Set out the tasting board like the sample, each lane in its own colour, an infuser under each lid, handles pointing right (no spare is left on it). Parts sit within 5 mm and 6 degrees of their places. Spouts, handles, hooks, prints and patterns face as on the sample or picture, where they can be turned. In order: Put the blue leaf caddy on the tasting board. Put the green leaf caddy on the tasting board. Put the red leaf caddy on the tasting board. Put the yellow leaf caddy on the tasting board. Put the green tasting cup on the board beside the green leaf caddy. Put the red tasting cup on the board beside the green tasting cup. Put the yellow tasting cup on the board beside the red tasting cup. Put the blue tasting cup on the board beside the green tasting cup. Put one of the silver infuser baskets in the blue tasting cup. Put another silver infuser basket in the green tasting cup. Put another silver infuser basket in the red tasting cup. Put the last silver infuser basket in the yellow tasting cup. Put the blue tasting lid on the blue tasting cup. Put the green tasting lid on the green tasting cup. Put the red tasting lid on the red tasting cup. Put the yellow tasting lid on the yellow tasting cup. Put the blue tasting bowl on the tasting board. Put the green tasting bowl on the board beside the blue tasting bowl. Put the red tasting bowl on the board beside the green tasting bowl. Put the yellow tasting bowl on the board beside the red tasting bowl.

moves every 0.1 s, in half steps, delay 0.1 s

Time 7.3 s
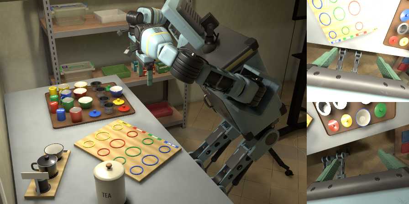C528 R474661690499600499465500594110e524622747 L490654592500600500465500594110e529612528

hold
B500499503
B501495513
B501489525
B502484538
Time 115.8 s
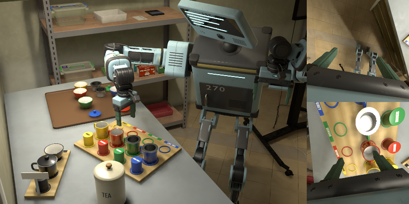C528 R465694576500600499438499422082e449643652 L614654540500600500406500533110e687623541

R460510599502506500500
R462508598502508500500
R462510598502508500500
R462510598500508500500e526534600
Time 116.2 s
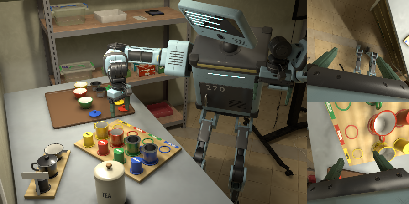C528 R456697600500600500433500425082e452651674 L614654540500600500406500533110e687623541

R460510599500508500500e534526597
R460510599502508500500e542528594
R462510600502508500500e547532588
R462508596500508502500
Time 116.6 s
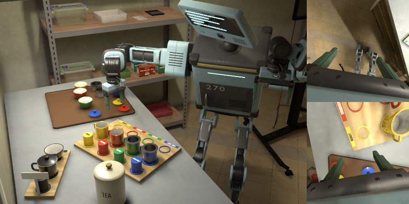C528 R449699619500600499429500429082e461658695 L614654540500600500406500533110e687622541

R460510599502508502500
R460510599502508500500
R460508599500508500500
R462510598500508500500e554500555
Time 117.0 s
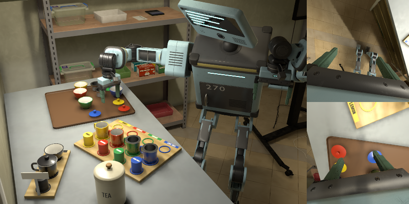C528 R440701641500600499425500433082e473664709 L614654540500600500406500533110e687622541

R462510598502508500500e552480553
R460508599502508502500e549484545
R460508599500508502500
R460510599500506500500
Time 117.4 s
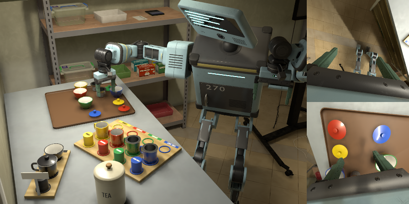C528 R432703663500600500422500438082e483662719 L614654540500600500406500533110e687623541

R460510599502506500500
R462510596502506500500
R465510590
R468510580500502502500
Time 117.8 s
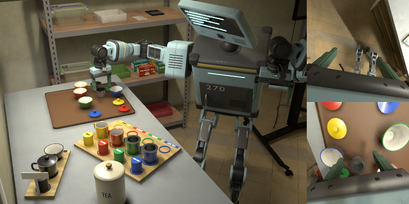C528 R424706686501600500419500441082e489662723 L614654540500600500406500533110e687623541

R478508557
R487506533
R493504515
hold
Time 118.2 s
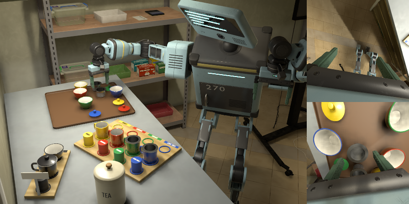C528 R421707692500600500419500441082e491662724 L614654540500600500406500533110e687623541

R500500500
hold
R500502500
R500512500
R502524500
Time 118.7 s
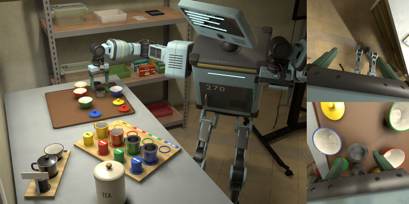C528 R421708692500600500419500441082e491662724 L614654540500600500406500533110e687623541

R502532500
R500534500
R500528500
R500518500
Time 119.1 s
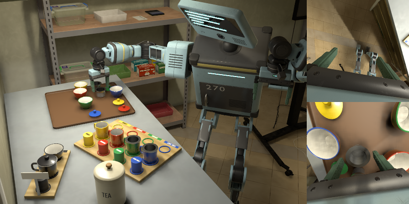C528 R421715692500600500419500441082e492665724 L614654540500600500406500533110e687623541

R500508500
hold
hold
R500500500498502498481
hold
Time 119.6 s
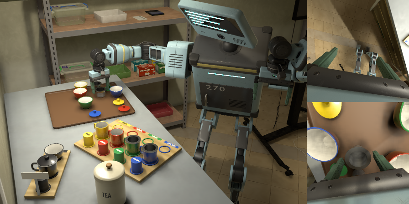C528 R421716692500600499419500442075e492665724 L614654540500600500406500533110e687623541

R500500500500500500500
R500500500502500500495
hold
R500500500500500500500
